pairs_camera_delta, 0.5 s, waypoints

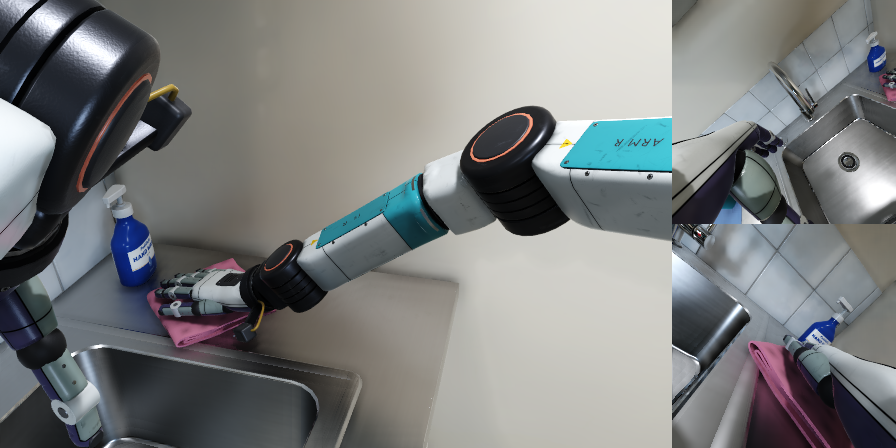R -193 165 873, -25 74 62, -83 -49 26, 26, tips 55 104 75, 27 140 93, 4 150 97, -18 142 92, -40 120 81. L -191 101 323, 5 87 49, 95 10 -29, 93, tips 15 10 122, 21 -103 119, 4 -105 123, -13 -106 119, -28 -102 98. Camera 1438, -5 -87 -49

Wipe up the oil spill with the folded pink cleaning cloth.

R: position x=+1 y=+10 z=+2 rotation rx=-1.2 ry=+0.7 rz=-1.8 grip=-15 thumb thumb_x=+0 thumb_y=+0 thumb_z=+0 index index_x=+0 index_y=-2 index_z=+3 middle middle_x=+1 middle_y=-7 middle_z=+8 ring ring_x=+0 ring_y=-1 ring_z=+0 little little_x=+0 little_y=+0 little_z=+0 | L: position x=-1 y=+0 z=+1 rotation rx=-0.1 ry=+0.1 rz=+0.0
